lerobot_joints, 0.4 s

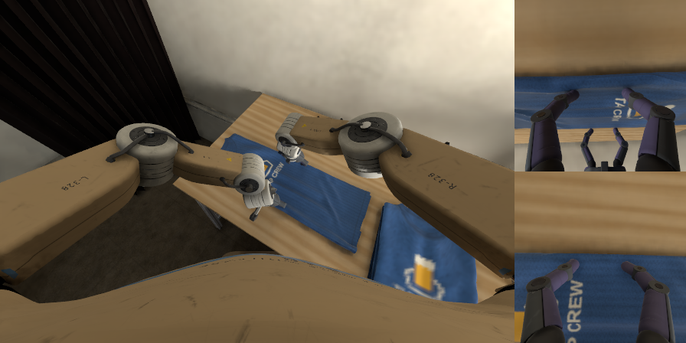R joints 74 -10 -124 37 -56 -14 -93, 538 -161 35, 40 -24 -88, -52 -85 0, 65, tips 0 -41 146, 0 40 147. L joints 69 -11 -112 78 -52 -37 51, 357 -54 34, 36 -22 -91, 52 85 0, 66, tips 0 42 146, 0 -41 146. Torso joints 590. Base. Head 0 57. Camera 88 -1 646, 54 0 -84, 0 -100 0
{"right_j1.pos": 74.2, "right_j2.pos": -10.4, "right_j3.pos": -124.3, "right_j4.pos": 36.7, "right_j5.pos": -56.4, "right_j6.pos": -14.5, "right_j7.pos": -92.7, "right_grip.pos": 51, "right_thumb_x.pos": 0.0, "right_thumb_y.pos": -41.0, "right_thumb_z.pos": 146.3, "right_index_x.pos": 0.0, "right_index_y.pos": 40.4, "right_index_z.pos": 146.7, "left_j1.pos": 69.5, "left_j2.pos": -10.6, "left_j3.pos": -112.1, "left_j4.pos": 78.2, "left_j5.pos": -52.2, "left_j6.pos": -37.1, "left_j7.pos": 50.9, "left_grip.pos": 52, "left_thumb_x.pos": 0.0, "left_thumb_y.pos": 41.6, "left_thumb_z.pos": 146.0, "left_index_x.pos": 0.0, "left_index_y.pos": -40.5, "left_index_z.pos": 146.4, "t1.pos": 590.0, "forward.pos": 0.0, "left.pos": 0.0, "turn_left.pos": 0.0, "pan.pos": 0.0, "tilt.pos": 57.3}

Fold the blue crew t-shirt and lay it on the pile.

{"right_j1.pos": 70.6, "right_j2.pos": -12.9, "right_j3.pos": -126.1, "right_j4.pos": 29.5, "right_j5.pos": -54.0, "right_j6.pos": -12.5, "right_j7.pos": -95.3, "right_grip.pos": 52, "right_thumb_x.pos": 0.0, "right_thumb_y.pos": -41.2, "right_thumb_z.pos": 146.3, "right_index_x.pos": 0.0, "right_index_y.pos": 40.2, "right_index_z.pos": 146.7, "left_j1.pos": 67.7, "left_j2.pos": -10.9, "left_j3.pos": -113.9, "left_j4.pos": 75.7, "left_j5.pos": -48.9, "left_j6.pos": -37.0, "left_j7.pos": 48.3, "left_grip.pos": 52, "left_thumb_x.pos": 0.0, "left_thumb_y.pos": 41.8, "left_thumb_z.pos": 146.0, "left_index_x.pos": 0.0, "left_index_y.pos": -40.0, "left_index_z.pos": 146.5, "t1.pos": 590.0, "forward.pos": 0.1, "left.pos": -0.2, "turn_left.pos": 0.0, "pan.pos": 0.0, "tilt.pos": 57.3}
